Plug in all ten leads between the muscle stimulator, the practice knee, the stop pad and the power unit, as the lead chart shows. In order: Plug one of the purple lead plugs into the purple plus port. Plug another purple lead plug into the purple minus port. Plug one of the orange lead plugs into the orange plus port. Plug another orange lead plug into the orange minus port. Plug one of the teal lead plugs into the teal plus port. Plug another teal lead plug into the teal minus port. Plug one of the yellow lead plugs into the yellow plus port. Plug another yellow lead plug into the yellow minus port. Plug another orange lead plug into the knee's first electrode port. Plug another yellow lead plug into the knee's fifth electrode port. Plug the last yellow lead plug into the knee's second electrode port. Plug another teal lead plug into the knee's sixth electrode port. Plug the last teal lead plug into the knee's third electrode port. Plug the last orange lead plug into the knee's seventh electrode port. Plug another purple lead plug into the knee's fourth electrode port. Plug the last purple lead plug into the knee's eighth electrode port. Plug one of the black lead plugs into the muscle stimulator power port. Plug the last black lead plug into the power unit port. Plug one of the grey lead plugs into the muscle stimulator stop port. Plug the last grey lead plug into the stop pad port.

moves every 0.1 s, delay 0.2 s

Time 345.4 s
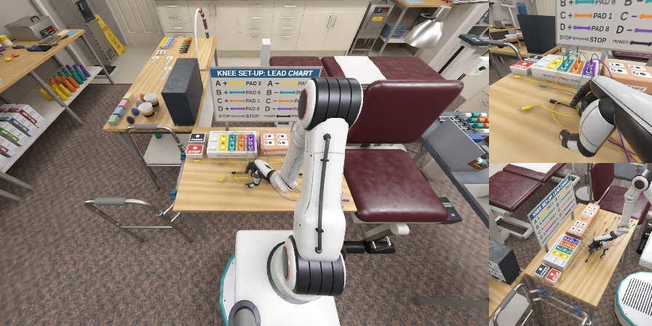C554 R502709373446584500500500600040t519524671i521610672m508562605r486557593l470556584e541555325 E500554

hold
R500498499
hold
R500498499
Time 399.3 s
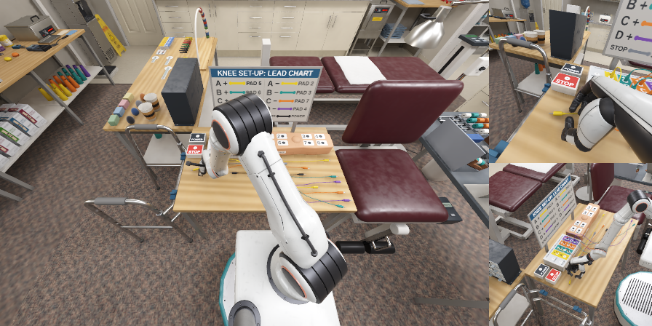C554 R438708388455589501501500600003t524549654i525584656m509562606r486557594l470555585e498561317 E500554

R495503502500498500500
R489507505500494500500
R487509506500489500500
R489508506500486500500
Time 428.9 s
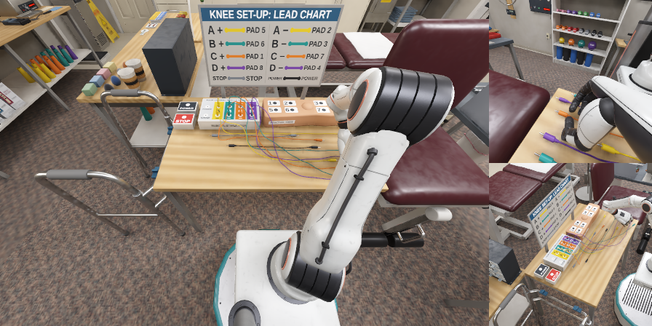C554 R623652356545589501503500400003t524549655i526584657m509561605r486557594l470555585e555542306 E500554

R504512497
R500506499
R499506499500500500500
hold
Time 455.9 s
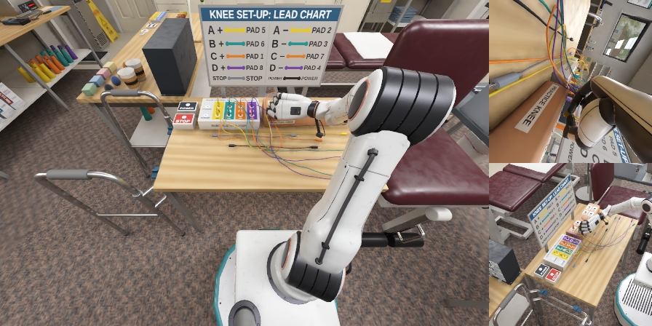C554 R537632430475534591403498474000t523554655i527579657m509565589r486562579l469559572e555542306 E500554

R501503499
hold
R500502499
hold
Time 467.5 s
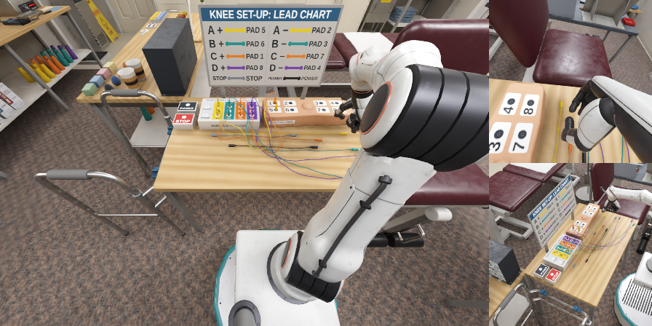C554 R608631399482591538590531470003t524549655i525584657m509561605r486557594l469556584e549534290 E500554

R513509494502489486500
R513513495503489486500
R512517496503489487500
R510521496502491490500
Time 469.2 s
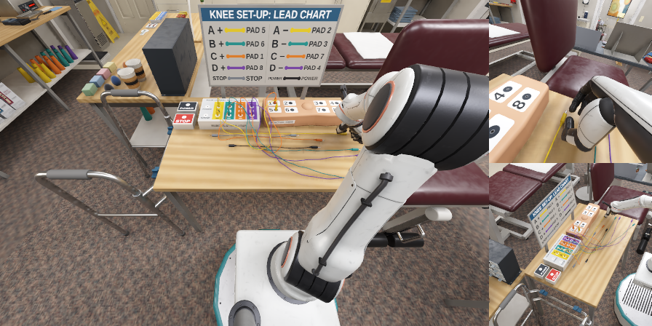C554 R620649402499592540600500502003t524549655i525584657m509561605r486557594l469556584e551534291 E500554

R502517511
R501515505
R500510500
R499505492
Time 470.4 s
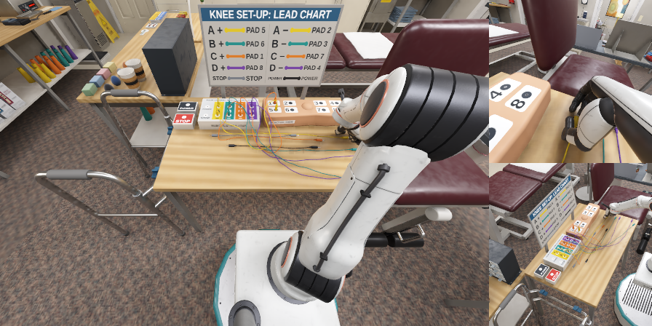C554 R621652403501591541600499499002t524550654i525584657m509561605r486557594l469556584e553536295 E500554

R497494500500518500500
R497495500500518500500
R497495500500518500500
R496495500500518499500
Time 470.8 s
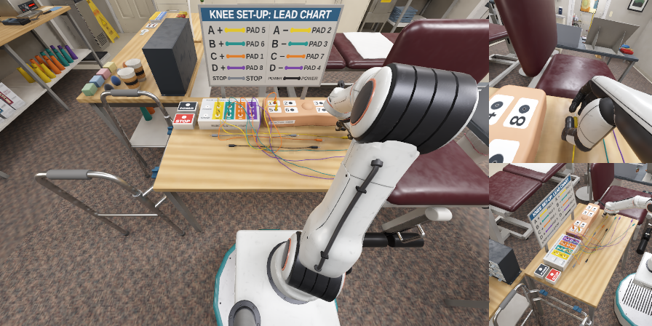C554 R621649403512591540596499473002t524550654i525584657m509561605r486557594l469556584e551538298 E500554

R495496500500519499500
R495496500500519500500
R495496500500518500500
R495497500501518500500
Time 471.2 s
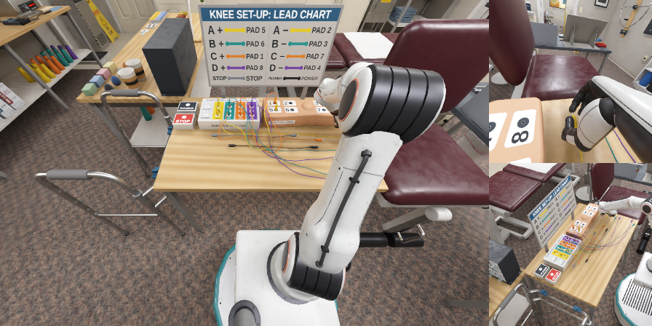C554 R620647403523591535585498448002t524550654i525584657m509561605r486557594l469556584e550541305 E500554

R494498500501518500500
R494498500500518500500
R494499500500519499500
R494500500500518499500
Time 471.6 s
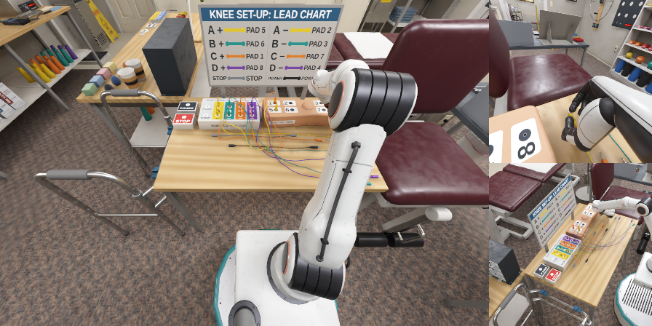C554 R618646403533590529568499427002t524550654i525584657m509561605r486557594l469556584e550546313 E500554

R494500500500518500500
R494500500501519500500
R495501500501518500500
R495502500500518500500
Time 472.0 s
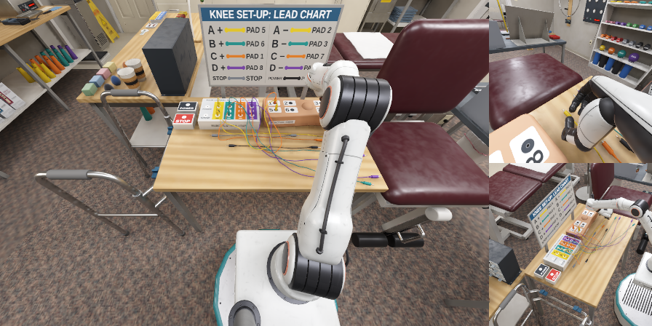C554 R616645402540590519545499411002t524550654i525584657m509561605r486557594l469556584e550553322 E500554

R495502500500518500500
R496503500500517499500
R497504500501516499500
R498505500501513500500
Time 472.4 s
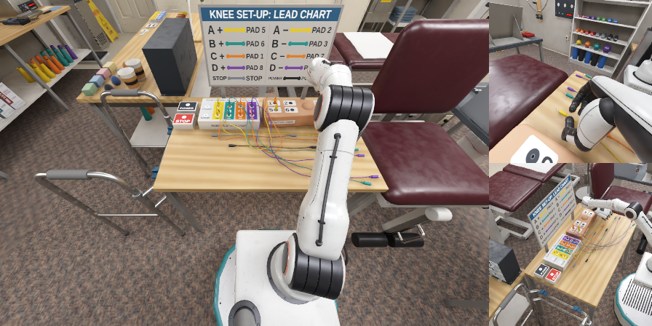C555 R613646402544589508519499402002t524550654i525584657m509561605r486557594l469556584e552563330 E500554

R498505499500509500500
R499504499500504500500
hold
R500499499
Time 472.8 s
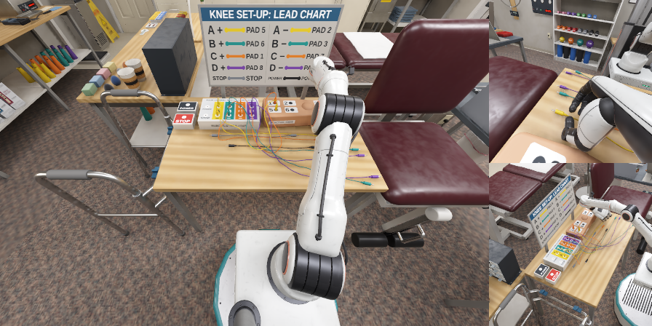C555 R612648402545589501502499400002t524550654i525584657m509561605r486557594l469556584e555571336 E500554

hold
hold
R508505495
R516512490
R519516488500501500500
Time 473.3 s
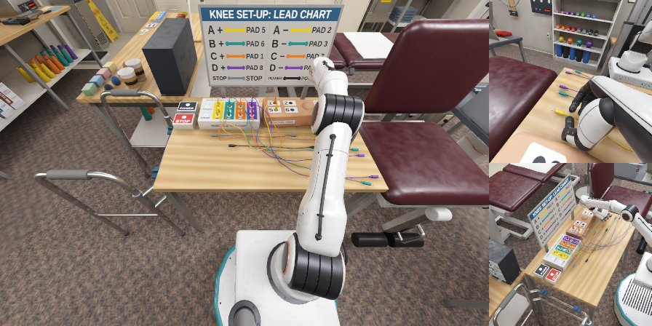C555 R613649402546589500502500400002t524550654i525584657m509561605r486557594l469556584e555572336 E500554

R517516489
R510515493
R504513497
R500506499
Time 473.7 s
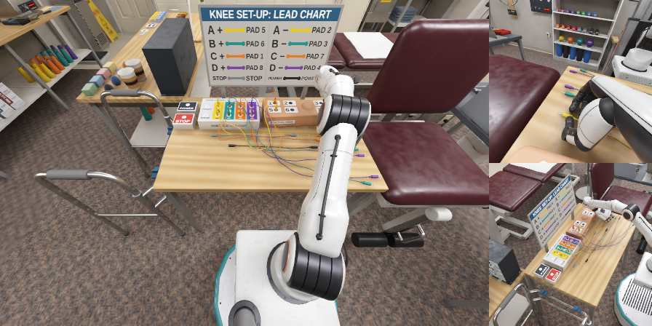C554 R620656397546589500501499400002t524550654i525584657m509561605r486557594l469556584e558572335 E500554

hold
hold
Rt500503501i500496501
hold
hold
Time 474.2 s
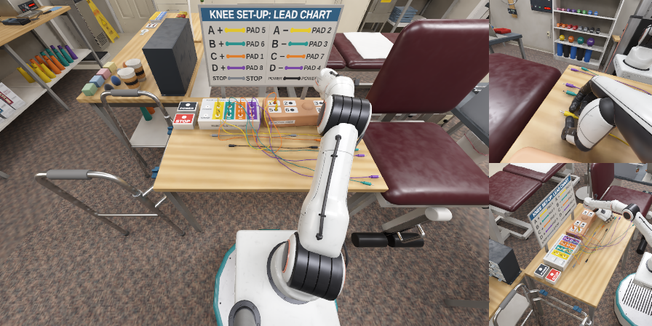C554 R621658397546589500501500400001t525550654i526584656m509561605r486557594l469556584e559572336 E500554

Rt499499500i499500500
Rt499501499i500498499m500500498r500500498l501500499
Rt500502499i501497499m500499495r500500496l501501496
Rr500500496
Rm500500495r500500496l501501496
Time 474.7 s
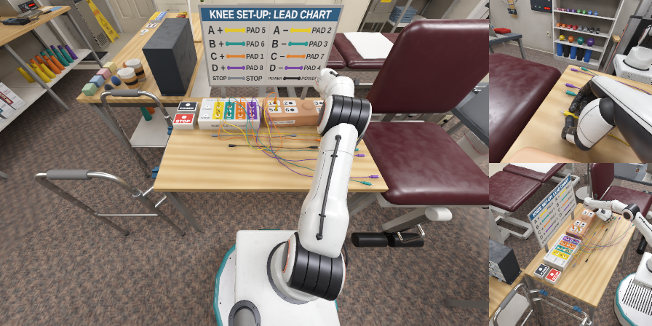C554 R621658397546589500501500400000t525552654i526581656m509561605r486557594l469556584e559572336 E500554

Rm500500495r500500496l500501497
Rr500500496l500501497
Rm500500496r500501496l500501497
R500500499t500507498i501494498m500501497l500501497
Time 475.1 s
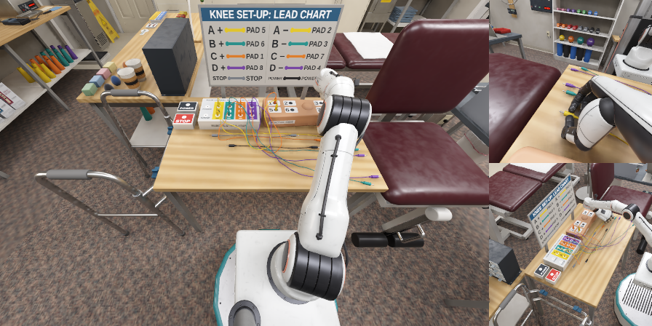C554 R621658397546589500501500400000t526552653i527580656m509561598r486557588l470557579e559572336 E500554

R500494499t501514495i502488494r499502498
R499483499501501501500t502518491i503483490m500501498r499501498l500500498
R498471500502502502500t501513494i502487493m500501497r500501497l500501497
R497465501504504505500t501514493i502486492m500501497r500501497
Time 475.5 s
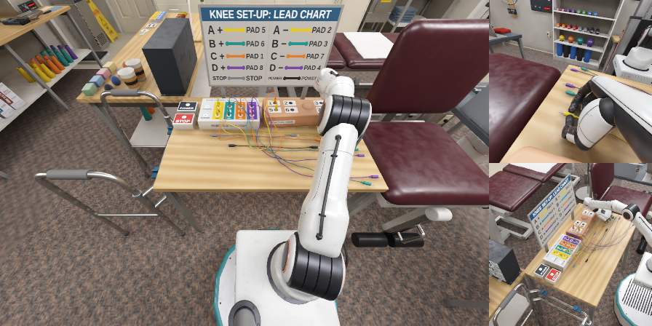C554 R620658397546589500501500400000t525553653i527580656m509562594r486558584l469558576e559572335 E500554

R496466502507506510500t501512494i501487493m500501497r500501497
R494469503509508512500t502514493i502486493m500501498r499502498
R493472504510509513500t502516492i503484492
R491476505510508513500t503518491i504483490
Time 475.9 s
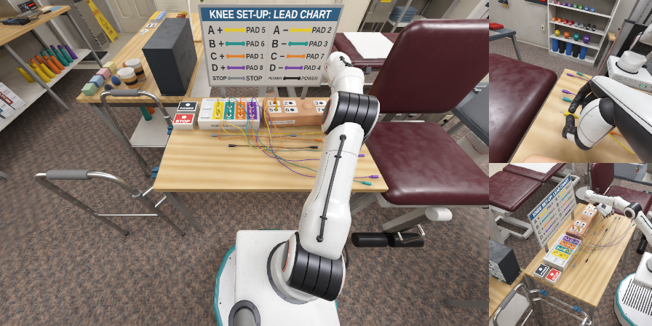C555 R619644398538592503495506400000t524554654i526579656m509563591r486559581l469559573e560568332 E500554

R491477506510508513500
R488479507510509513500t503519490i504482489
R487481508510509513500i504482490
R485482509510508513500
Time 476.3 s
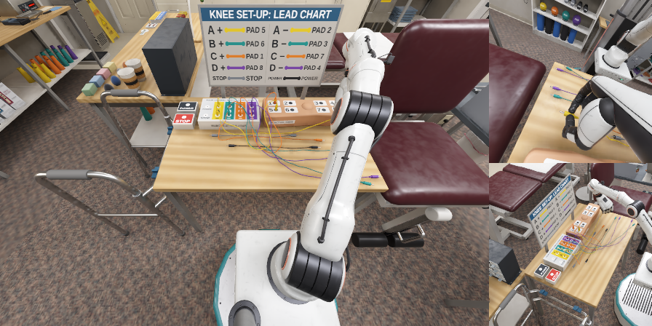C554 R614633401521597514479518404000t525554654i526579656m509564589r485561580l469559573e564566329 E500554

R484483509510508514500
R482485510510508514500
R481488510510509513500
R481490511510509513500
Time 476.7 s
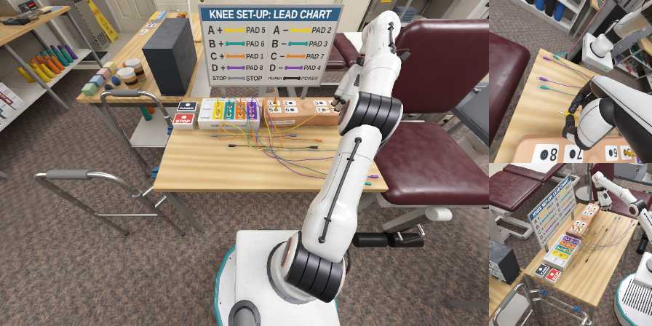C554 R607625406505596526463526411000t525554654i526579656m509564589r485561580l469559573e568566328 E500554

R481491511511508513500
R481491511511508514500
R480492511511508514500
R480494511511508513500
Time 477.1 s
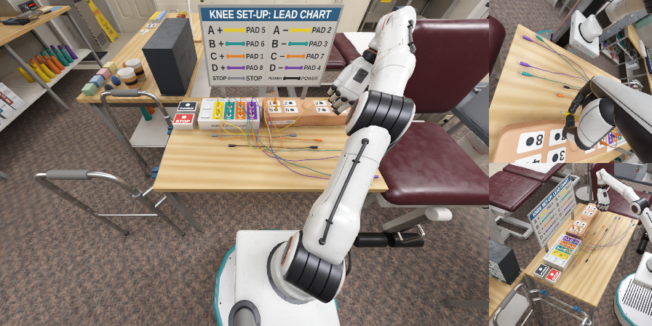C555 R598621412491591540446529421000t525554654i526579656m509564589r485561580l469559573e570562324 E500554

R480495511511509513500
R479496511511509514500
R479497511511509514500
R479498511511509513500
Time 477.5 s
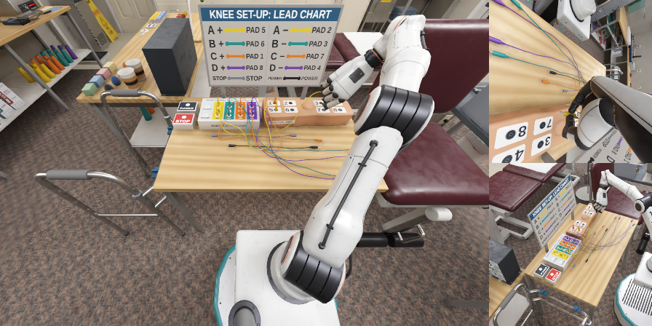C554 R589618418481582555431528434000t525554654i526579656m509564589r485561580l469559573e569556318 E500554

R479499511511508513500
R479500511511508513500
R479500512511509513500
R479501512511509513500
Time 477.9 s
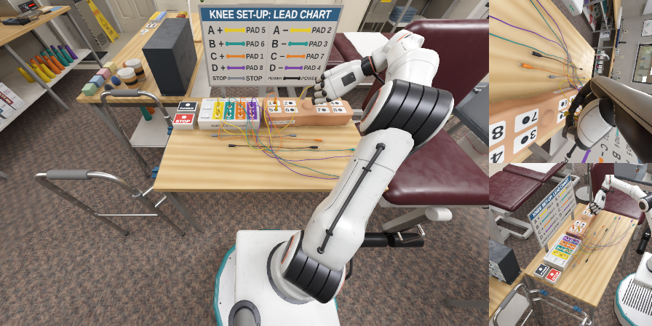C554 R580617424475570567419523446000t525554654i526579656m509564589r485561580l469559573e568551312 E500554

R479503511511509513500
R478504512511509513500
R476507514510508513500
R478511517509507511500
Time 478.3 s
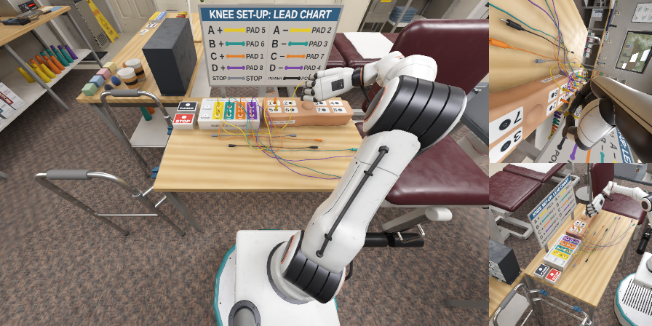C554 R570616431473551582408512462000t525554654i526579656m509564589r485561580l469559573e565547308 E500554

R481516518507505508500
R486516515504503505500
R492514511
R496509506
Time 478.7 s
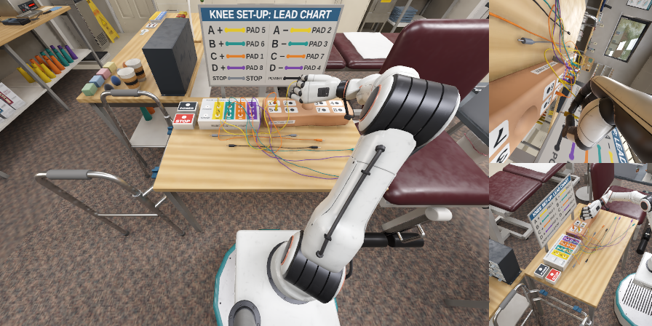C554 R561620440475536590404501473000t525554654i526579656m509564589r485561580l469559573e564548310 E500554

Rt503518491i503484491m500500499r500501499l500500499
Rt503513494i503488494m500501498r500501498
Rt502509496i501492496r500502498l500501499
Rr500501499
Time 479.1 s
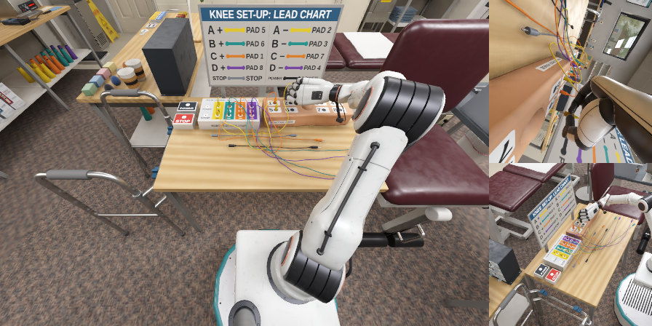C554 R559624443475535590404499474000t525554654i526579656m509564589r485561580l469559572e564550313 E500554

Ri501492496m500500501l501500500
hold
hold
R498504500499500501500
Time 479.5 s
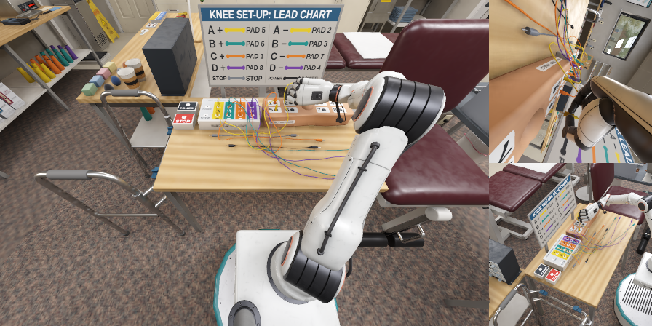C554 R559624443475535590404499474000t525554654i526579656m509565588r486562578l468560571e564550313 E500554

R496510500497500501500
R496511500497500501500
R498509500498500502500
R499508499
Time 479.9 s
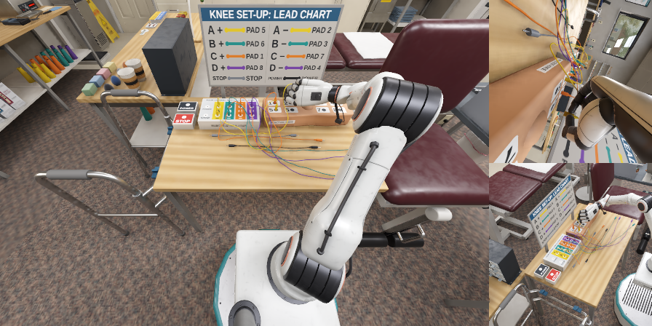C554 R558626443475536590404498474000t525554654i526579657m509565589r486562578l468560571e564551314 E500554

R500507499
R500506499
R500506499
hold
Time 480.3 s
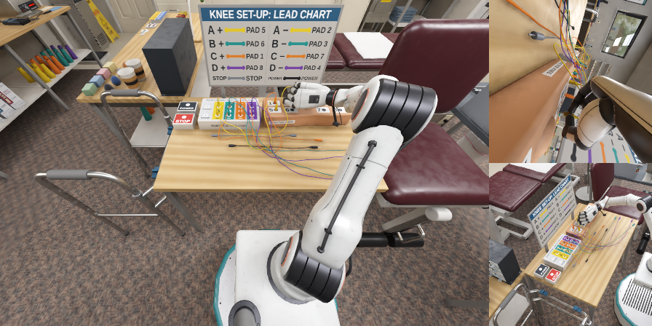C554 R557631443474538589404496474000t525554654i526579657m509565589r486562578l468560571e565552316 E500554

Rt502510495i501491495r500500501
Rt503512494i502489494l501500501
Rt503514493i503487493
Rt503516492i503486492
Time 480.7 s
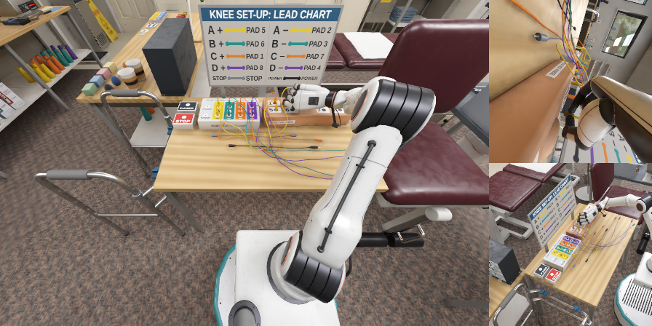C554 R557632443474538589404495474000t525554654i526579656m509565589r486562579l468560571e565553317 E500554

Rt503518491i503484491
Rt504519490i503482489
Rt503519490
hold
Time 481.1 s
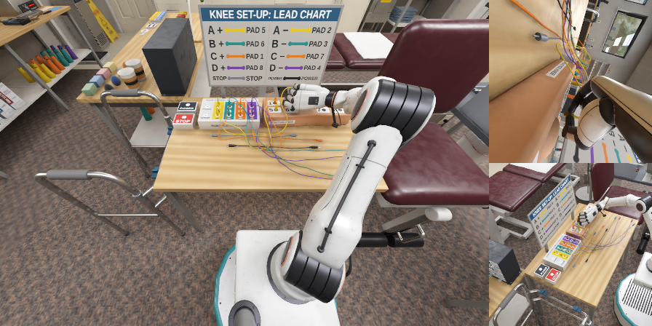C554 R557632443474538589404495474000t525554654i527579657m509565589r486562580l469560572e565553317 E500554

hold
R500500499
R500501499
R499502499
R499502500
R499502499
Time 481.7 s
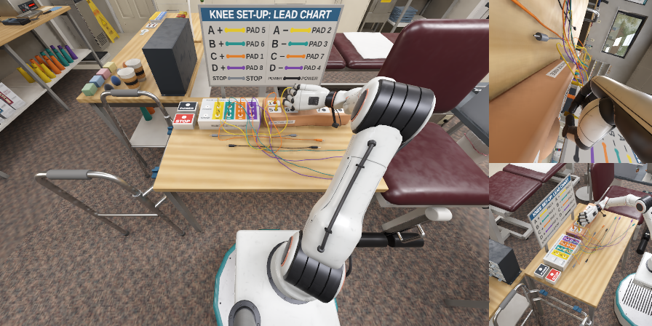C554 R557632443474538589404496474000t525554654i526579657m509565589r486562580l469560572e565553317 E500554

R500503498
hold
R500502499
hold
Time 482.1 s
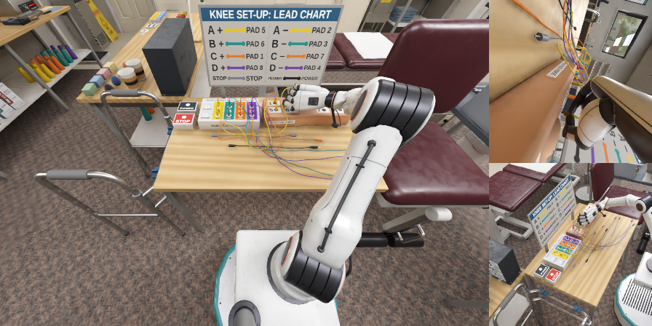C554 R557633443474538589404496474000t525554654i526579657m509565589r486562580l469560572e565553317 E500554

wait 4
Rt502510495i502490495
Rt499500500i500499500
Rt500499500i500501500
Rt500498500i500502500
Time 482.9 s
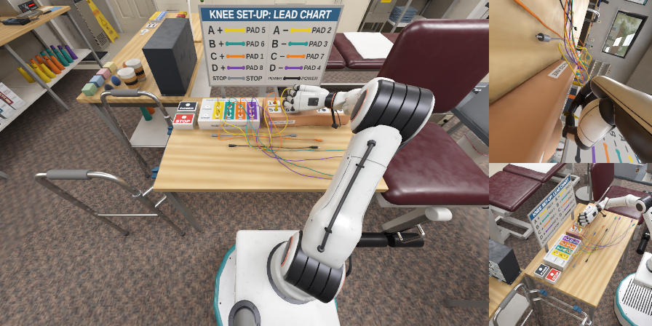C554 R557633443474538589404496474000t525554654i526579657m509565589r486562580l469560572e565553317 E500554

Rt501498500i500502500
Rt501497500i500503500
Rt500496500i499505500m500498506r500497504l501497503
Rm500499508r500498504l500498504
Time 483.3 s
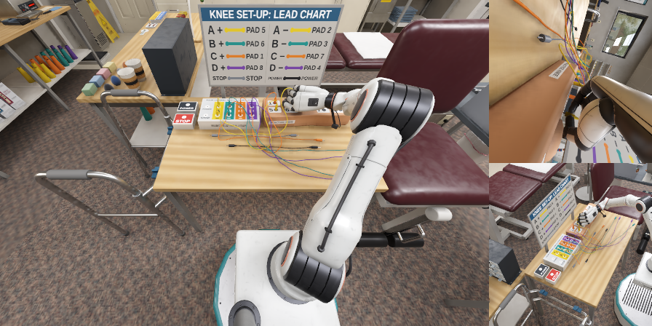C554 R557634443474538589404496474000t524552655i526582657m509565589r486562580l469560572e565554317 E500554

Ri500502500m500499508r500497509l501497508
Rm500499505r500499506l501499505
R499496500499500500500m500500504l501499503
R498490501m500500503r500500503l500500502
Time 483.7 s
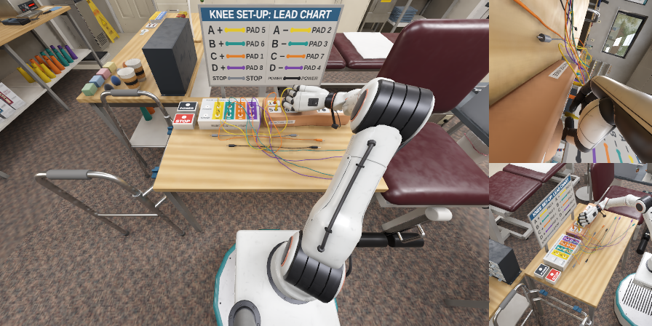C554 R557634443474538589404496474005t524548654i525586657m509563597r486558587l469557578e565553317 E500554

R498486500499499500500m500500503r500500503l500500502
R499487499499498501500m500500503l500500502
R500491499m500500503r500500503l501500502
R500495500m500500503r500499502l501500502
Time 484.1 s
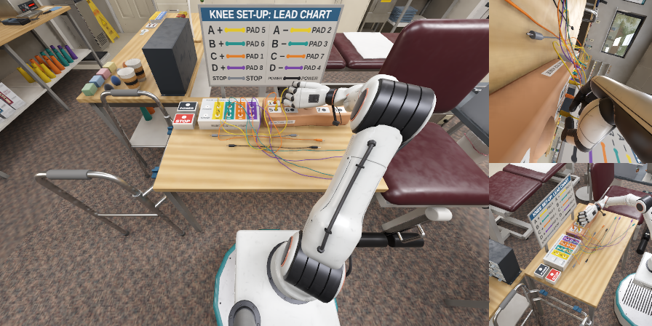C554 R557630444474539588404495473005t524548654i526586657m509562600r486558590l469556581e565553316 E500554

Rm500500503r500499502
Rl500499502
hold
hold
Rt500505500i500495500
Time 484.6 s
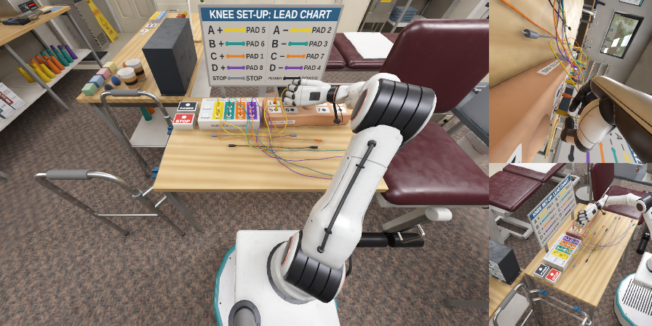C554 R557628444472539588404494472005t524548654i526586657m509562605r486557594l469555585e565553316 E500554

R500499498
Ri500494500
Rt500503500i500494500
Rt500503500i501494499
Rt500503500i501494499
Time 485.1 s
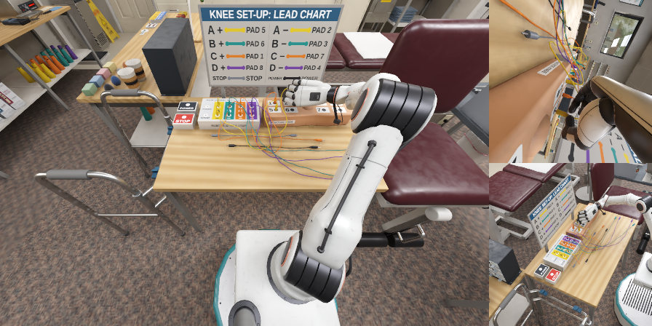C554 R557628444472539588404494472000t524553654i526581657m509562605r486557594l469555585e565552316 E500554

Rt500504500
Rt500502499i500497499
Rt501504498i501496498m500500498r500500498l501501498
Ri501495498m500500497r500500497l501501497
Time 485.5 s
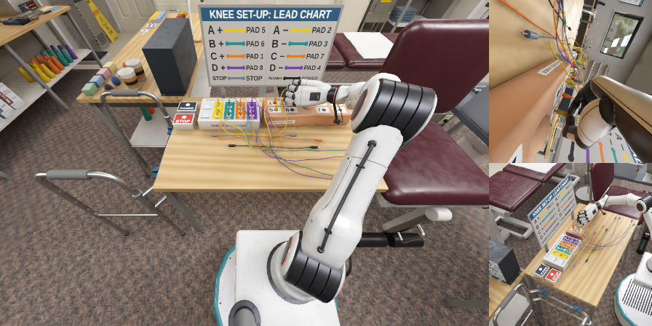C554 R557628444472539588404494472000t524555655i526576657m509562605r486557594l469555585e565552316 E500554

hold
Rm500499498r500500498l500500498
Rt501505497i501495497m500500498r500501498l500500498
Rt501506497m500500497r500501498
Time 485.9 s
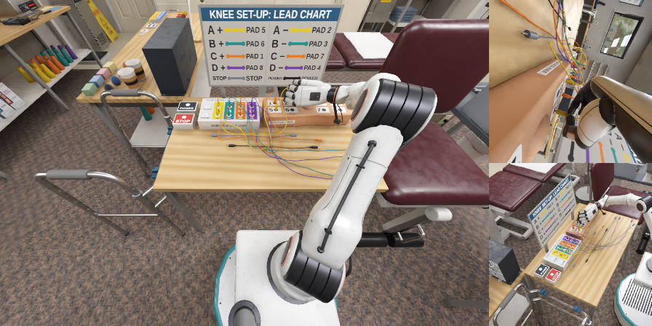C554 R557628444472539588404494472000t524555655i527575657m509562602r486557591l470556582e565552316 E500554

R500500499
Rt501507496i501493496m500500498r499500498l500501498
R500502499
R500504498t501509496i501492496m500500498r500501498
R500506498
R500508498t502510495i502491495r500501498l501500499
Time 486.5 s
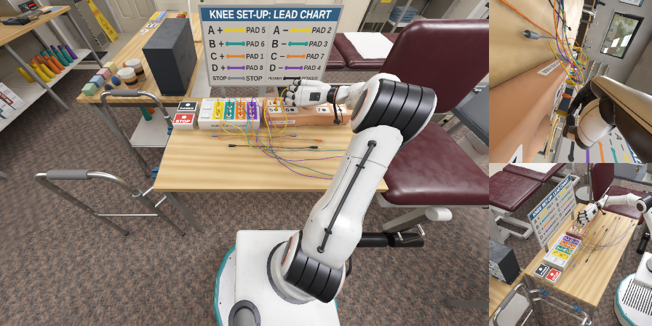C554 R557628444472539588404494472000t524555655i527575657m509562599r486558587l469557579e565553316 E500554

R500510498
R501512498t503511495i502490494m500500498l501500499
R501512498
R499509500t503512494i502488493r500500499l500500499
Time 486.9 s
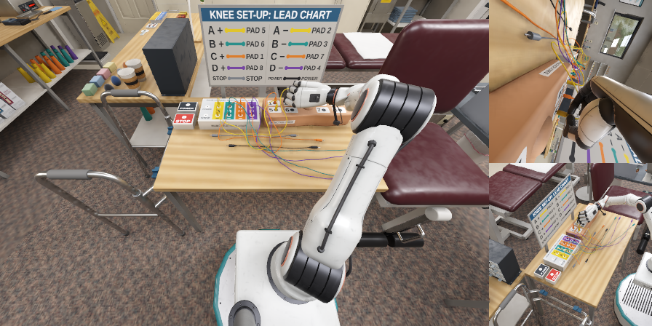C554 R557629443472538588404494472000t523555655i527575657m510562597r486559586l470557578e565553317 E500554

hold
R499509500t504513494i503487493m499500499r500501498l500501499
hold
R500509499t504514493i503486492m500500498l501501499
R500511499
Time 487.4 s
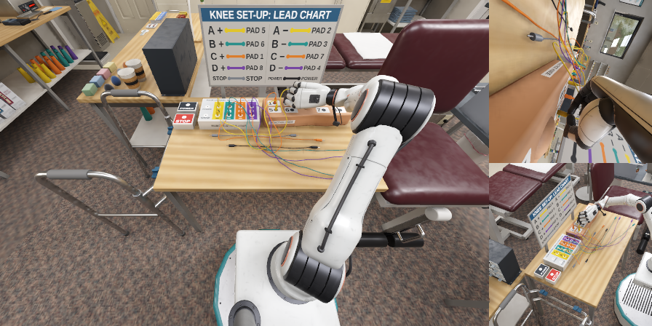C554 R557630443472538588404494472000t522556655i527575657m509562595r486559585l469557577e565553317 E500554

Rt502516491i499484490m500501498r500500498l501500499
hold
hold
Rt507517491i502484491m500500499r499501499l500500499
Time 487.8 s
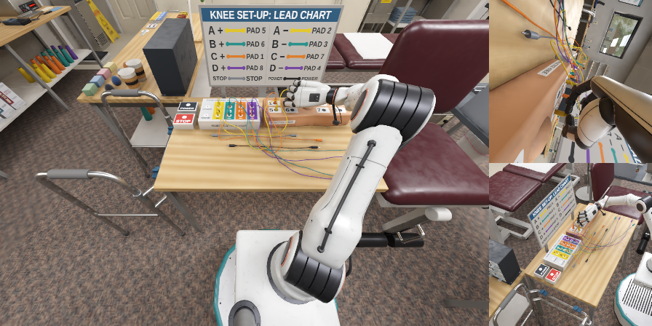C554 R557629444472538588404494473000t523555655i532575657m509563593r486560583l470558576e565553317 E500554

hold
hold
R500506499t507516491i502485491
R500502497t505507495i499494495m500499505r500498504l501498503
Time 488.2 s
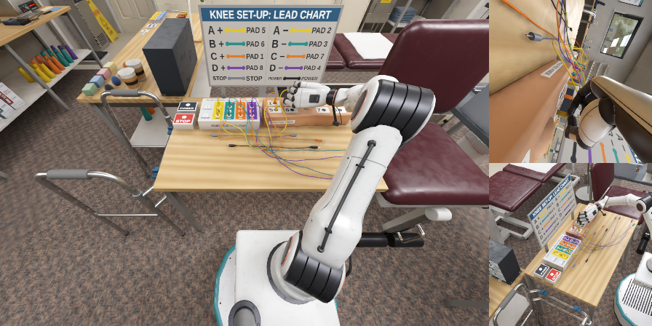C554 R557630443472539588404494472000t519556655i527575656m509563592r486560582l469558575e565553317 E500554

R503497489t505497499i499505499m500500509r500499506l501499505
R508492478500500499500t505493500i499510500m500499512r500499505l500499504
R515488466498498497500t503493500i499510501r500500503l500499502
R519487460495496495500t500495501i499506501m500499505r500500503l500500502
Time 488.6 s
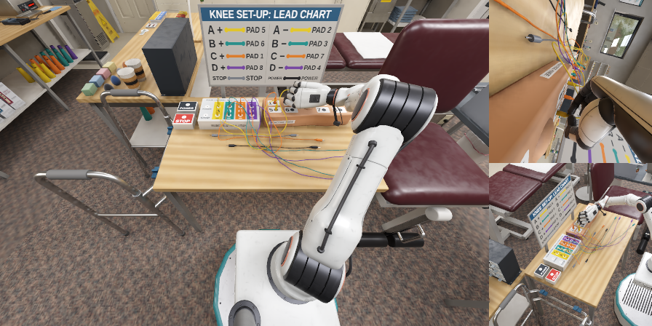C555 R557630441472539588404494472000t522556654i527575655m509562596r486558585l469557577e565552315 E500554

R521489461492495492500m500500502r500500503l501500502
R519493465489493490500r500500503l501500502
R517495469488491488500r500500503l501500502
R516496471488491488500l500500502
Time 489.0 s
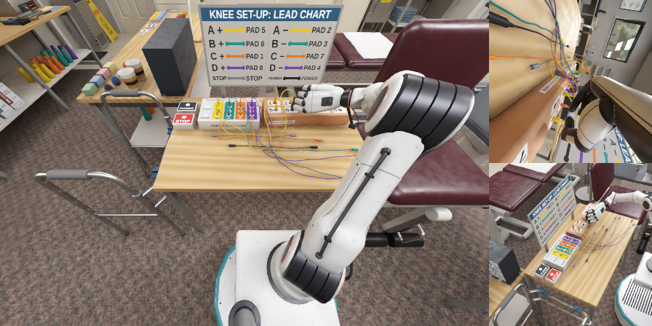C554 R564626428472544585405498470003t525549654i526584656m509561605r486559589l469556580e565545306 E500554

R516496472488492488500i500499500r500499502l500500502
R516497472487492487500
R516498472487492487500r500499501l501499501
R516498472488492488500l501499501
